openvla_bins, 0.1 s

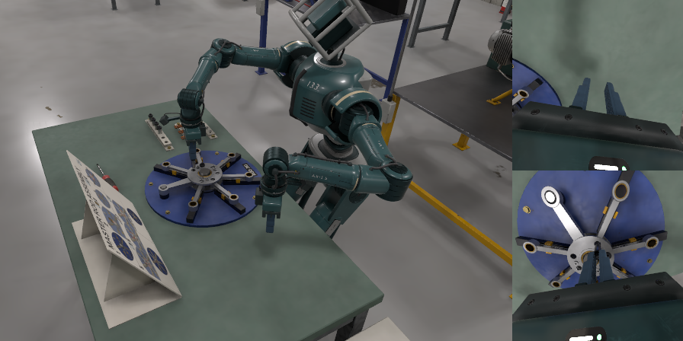R -215 -53 1438, -5 80 60, -26 -59 76, 8. L 39 146 1162, -4 80 60, -8 60 -80, 28. Base. Camera 955, 4 -80 -60

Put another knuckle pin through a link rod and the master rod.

128 129 129 128 128 128 0 128 128 128 128 128 128 64 128 128 128
